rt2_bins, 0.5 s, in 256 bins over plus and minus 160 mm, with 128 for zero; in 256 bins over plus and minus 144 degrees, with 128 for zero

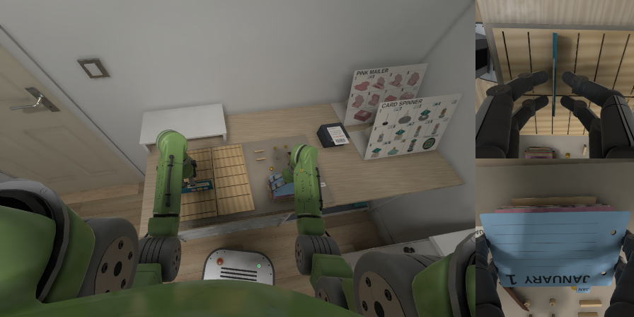R 465 -187 59, 0 0 -100, -25 97 0, 126, tips 18 -80 143, 18 82 141, -18 82 141, -18 -81 142. L 407 237 148, 0 0 -100, 97 25 0, 15, tips 18 16 146, 18 -15 146, -18 -16 147, -18 16 147. Base. Camera 100 7 862, 51 5 -86, 10 -99 0

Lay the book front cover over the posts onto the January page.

0 128 128 116 127 129 128 0 128 108 122 128 158 121 128 158 121 128 96 121 128 129 95 128 128 128 233 128 125 129 128 130 129 128 131 128 128 124 128 128 128 128
